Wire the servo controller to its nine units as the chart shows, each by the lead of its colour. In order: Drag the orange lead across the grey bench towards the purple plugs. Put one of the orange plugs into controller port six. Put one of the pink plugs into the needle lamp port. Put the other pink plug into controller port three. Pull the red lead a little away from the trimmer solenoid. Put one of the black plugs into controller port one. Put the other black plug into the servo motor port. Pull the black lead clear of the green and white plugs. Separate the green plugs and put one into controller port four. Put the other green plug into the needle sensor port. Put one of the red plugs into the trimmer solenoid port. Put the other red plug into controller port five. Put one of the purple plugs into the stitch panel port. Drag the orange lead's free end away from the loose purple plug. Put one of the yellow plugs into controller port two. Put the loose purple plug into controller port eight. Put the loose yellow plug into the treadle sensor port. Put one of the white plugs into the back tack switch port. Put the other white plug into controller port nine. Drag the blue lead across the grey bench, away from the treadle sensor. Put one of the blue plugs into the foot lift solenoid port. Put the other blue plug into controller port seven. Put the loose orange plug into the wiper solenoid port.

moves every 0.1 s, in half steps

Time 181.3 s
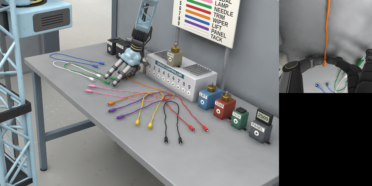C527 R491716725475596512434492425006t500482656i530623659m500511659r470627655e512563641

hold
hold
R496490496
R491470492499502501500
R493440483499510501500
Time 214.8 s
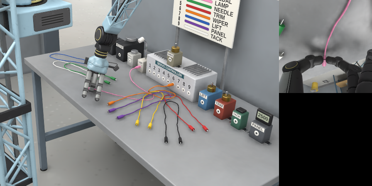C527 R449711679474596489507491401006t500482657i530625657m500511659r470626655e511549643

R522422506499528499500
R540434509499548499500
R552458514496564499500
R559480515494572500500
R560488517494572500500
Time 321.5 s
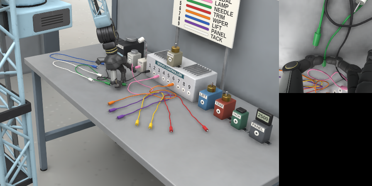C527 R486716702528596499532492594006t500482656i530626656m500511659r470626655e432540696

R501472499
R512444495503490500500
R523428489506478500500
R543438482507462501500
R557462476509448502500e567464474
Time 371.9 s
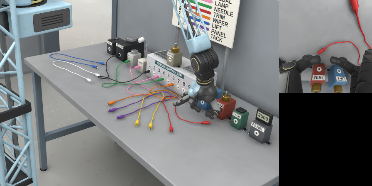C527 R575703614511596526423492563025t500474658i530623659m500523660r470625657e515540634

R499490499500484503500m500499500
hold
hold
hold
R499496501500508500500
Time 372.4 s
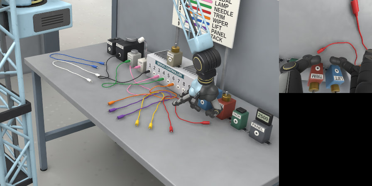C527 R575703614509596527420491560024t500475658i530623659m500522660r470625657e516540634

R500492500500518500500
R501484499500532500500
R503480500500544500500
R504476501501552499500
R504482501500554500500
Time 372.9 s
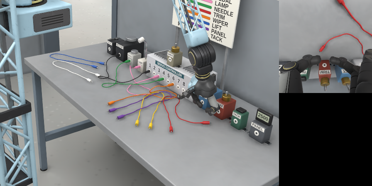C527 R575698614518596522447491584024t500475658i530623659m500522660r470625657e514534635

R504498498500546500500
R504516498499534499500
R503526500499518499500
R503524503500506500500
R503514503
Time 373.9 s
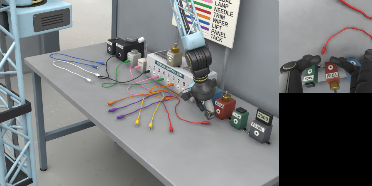C527 R577704614522596517465491593024t500475658i530623659m500522660r470625657e514537636

R500538500
R501544499
R499548499
R500542500
R500532500
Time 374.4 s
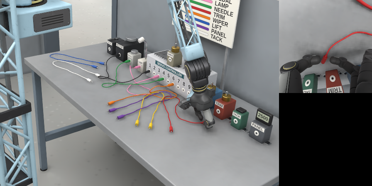C527 R577715614522596517465491593024t500475658i530623659m500522660r470625657e515547635

R500520500
R499510501
hold
Rt500499502
hold
Ri500502498m500499500
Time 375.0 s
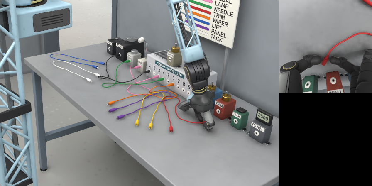C527 R577716614523596517465492593023t500476657i530623659m500522660r470625657e515549635

R499504501t500503501m500495500
hold
Rt500504501m500495500
R499508501m500495500
Rt500502501m500495500
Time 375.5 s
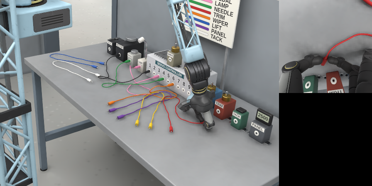C527 R577716614523596517465492593012t500480656i530622660m500516660r470625657e516549635

R497508503t500502501m500495500
Rt500497502m500499500
Rt500503499i500501499m500492495r500497503
Rt500508496i500498502m500484490r500493506
Rt500513493i500494505m500478485r500493506
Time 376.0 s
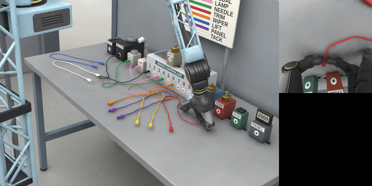C527 R577717614522596517465492593007t500481656i530620661m500511658r470621660e516549635

Rt500513494i500492506m500481488r500492506
Rt500515493i500491507m500480488r500492506
R499506501i500491507r500492506
Rt500515493i500492506m500479488r500492505
Ri500507494r500508494
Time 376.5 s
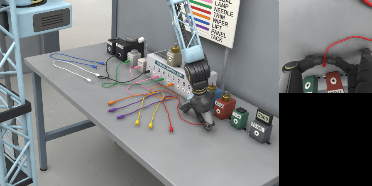C527 R577716614522596518465491593006t500482656i530616664m500511658r470609669e516549635

Ri500512490r500512490
Ri500512489r500513490
Rt500511494i500508492r500509492
Ri500502498
Ri500499501
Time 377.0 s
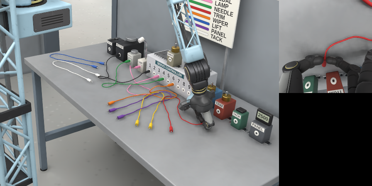C527 R577716614522596517465492593006t500482656i530625656m500511659r470626656e516549635

hold
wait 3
R496488499
R493470499501496501500
R503452505507482507500
R511448515515466513500
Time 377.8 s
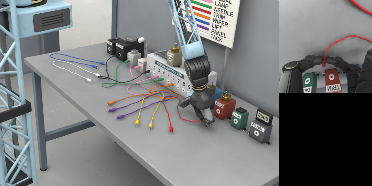C527 R576711614520596520461489591006t500482657i530625657m500511659r470626656e516544634

R522464520518456519500
R525486523517456520500
R524500521511468515500
R519506517506484508500
R512506511502494504500
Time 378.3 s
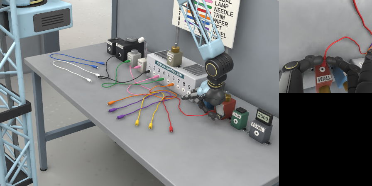C527 R581707620499594534438473574006t500482657i530625657m500511659r470626656e520548627

hold
R501500501
R500498500501500499500
hold
hold
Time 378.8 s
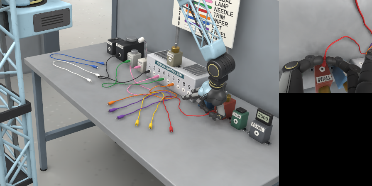C527 R582707620499594534437473573006t500482657i530625657m500511659r470626656e520549626

R510508507497496497500
R521516513496494496500
R521514516
R513506512500498497500
R509498508
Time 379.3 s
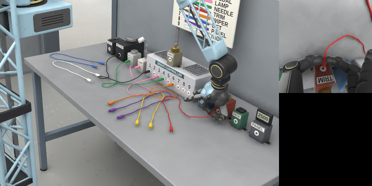C527 R586710623499595532435475572006t500482657i530625657m500511659r470626656e520553628

R504498504
hold
hold
hold
R501502501
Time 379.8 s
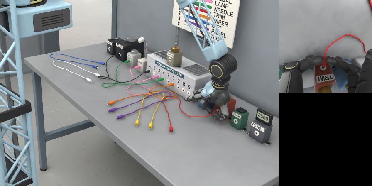C527 R586710623500595532435476572006t500482657i530625657m500511659r470626656e520553628

R503504505
R503504505
R506502505
R507500507
R509500508
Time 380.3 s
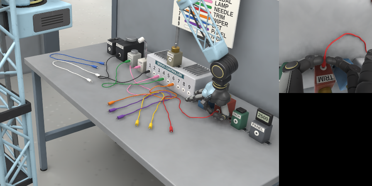C527 R587710624500595532435476572006t500482657i530625657m500510659r470626656e520555628

R512498511t500511494
R515496513
R516496515
R516496515
R515496513t500510495
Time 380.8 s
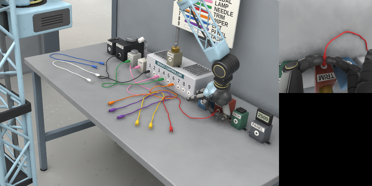C527 R589710625500595532435475572006t500482657i530625657m500510659r470626656e519556628

hold
hold
hold
R505496507
R499496501
R488496495
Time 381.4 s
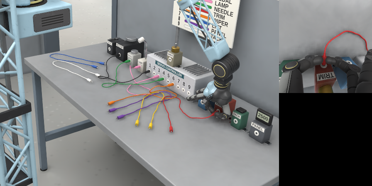C527 R589710625500595532435476572005t500481658i530625657m500510660r470626656e519555628

R479496487
R474498482
R478496483
R482500487
R488500492499500501500
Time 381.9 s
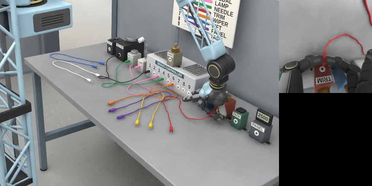C527 R584709622500595532435476572005t500481658i530625657m500509660r470626656e520551628

hold
hold
hold
R481496485495506493500
R463494472494512486500
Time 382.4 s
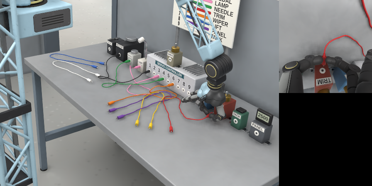C527 R581709620504595530436479574005t500481658i530625657m500509660r470626656e519550629

R459500471490514481500
R469508475488514481500
R482510487489510488500
R491504495
hold
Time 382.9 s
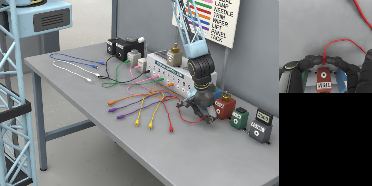C527 R576710615516596523441491580005t500481658i530625657m500509660r470626656e517543631

hold
R501514501
R500528503
R501532501
R501524501499500499500
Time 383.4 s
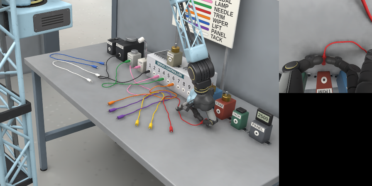C527 R576715616516596523441491580005t500481658i530625657m500509660r470626656e518547631

R500512500
hold
hold
hold
R499508501t500505498m500489494
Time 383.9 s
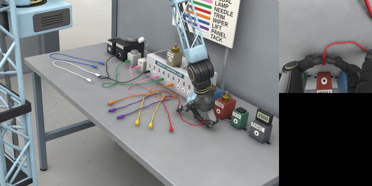C527 R576716616517596522441492580005t500481658i530625657m500510659r470626656e518548631

Rt500500499m500499500
Rt500499500m500501500
R499502499
R499482499t500499500m500501500
R497460500500494500500t500498500m500501500
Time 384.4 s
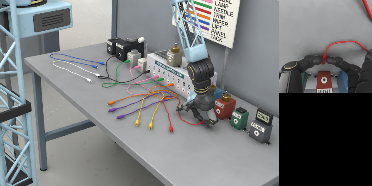C527 R576714616517596522440492580009t500479657i530625657m500511660r470626656e518547631

R496444499500476500500t500494500m500505500
R493442493500460500500t500493500m500512500r500499501
R495458493500460503500t500495500m500510500
R497474495500470503500t500498500
R497490497t500501500
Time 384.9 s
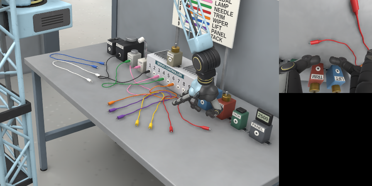C527 R575703615509596526421491560025t500473657i530625657m500522660r470625656e517539631

R499496499500496500500t500502501
hold
hold
R500498497500510500500t500501500
R498494493500524500500
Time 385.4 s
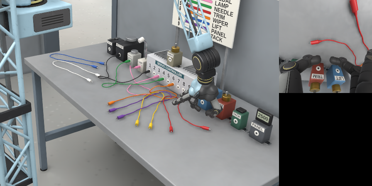C527 R575702614510596526423492563024t500475658i530625657m500522660r470625656e517538631

R498488487500542500500
R498484482500558500500
R497484476500568500500
R496482475501574499500
R497484476501574499500
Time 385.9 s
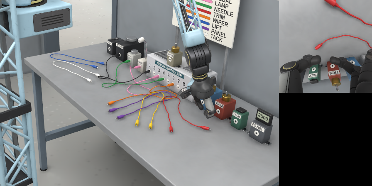C527 R574698609523596516470491595024t500475658i530625657m500522660r470625656e515531631

R499488477500572500500
R499500480500564500500
R501514484500552500500
R501526493500530500500
R504528501
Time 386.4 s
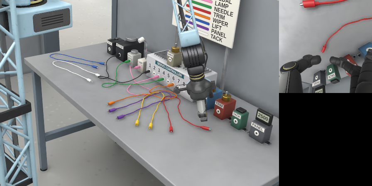C527 R575701605528596505514491599024t500475658i530625657m500522660r470625656e516529629

R503518503
hold
hold
R500500500
R500504500
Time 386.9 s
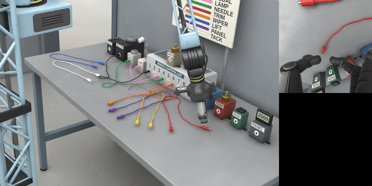C527 R575703605528596505514491599024t500475658i530625657m500522660r470625656e516531630

R500512500
R500524500
R500538500
R501546499
R501546499
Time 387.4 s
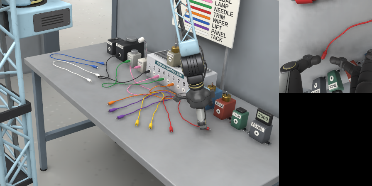C527 R575711605527596505514491599024t500475658i530625657m500522660r470625656e517538630

R500542500499500499500
R500532500
R501520501500500500500
R499510501
R499510501
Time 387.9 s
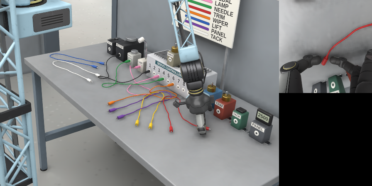C527 R576716604527596504514492599022t500477656i530625657m500522660r470625656e518545630

Rt500499502
Rt500498503
Rt500499503m500499501
R499506501t500503502m500496500
R499504501m500495500
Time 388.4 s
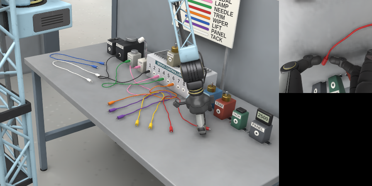C527 R575716604527596504514492599019t500478656i530625657m500520660r470625656e518545630

R499508501m500495500
R499510501t500503501m500495500
R499510501m500495500
R500510503m500495500
Rt500497502m500499500
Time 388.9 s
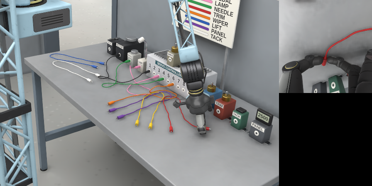C527 R576716604527596504514492599010t500481656i530625657m500514660r470625656e518545630

Rt500502499i500498502m500492495r500496504
Rt500508496i500494505m500484490r500493506
R499508501t500513494i500490508m500478486r500493506
Rm500481488r500492506
Rt500514495i500492506m500480489r500492506
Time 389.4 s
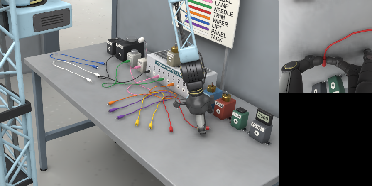C527 R576717605527596504514492599006t500482655i530618662m500511658r470617664e518545630

Rt500514494i500492506r500492506
Rm500479488r500492505
Ri500507494m500478487r500508494
Ri500513489r500513490
hold
